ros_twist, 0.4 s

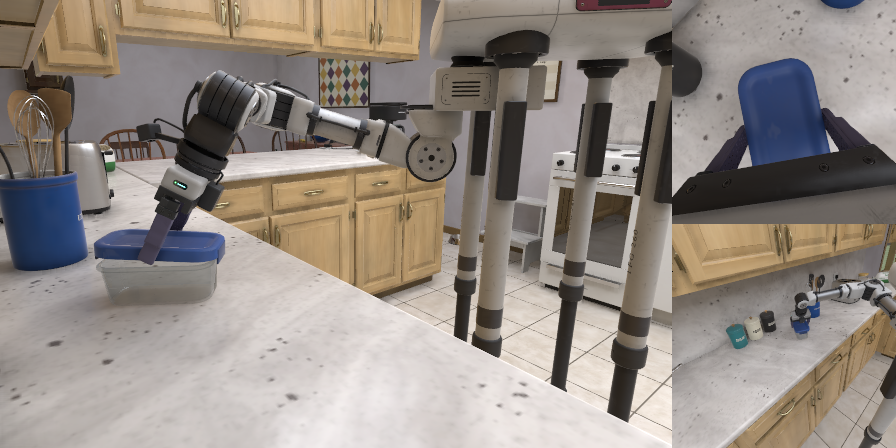R 641 427 83, 48 9 -87, 20 -98 1, 97. Camera 299 982 266, 15 -96 -25, -99 -15 -1

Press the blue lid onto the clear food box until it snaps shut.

twist: {linear: {x: 0.021, y: -0.004, z: -0.008}, angular: {x: 0.06, y: 0.10, z: 0.00}}
gripper: {position: 0.090}
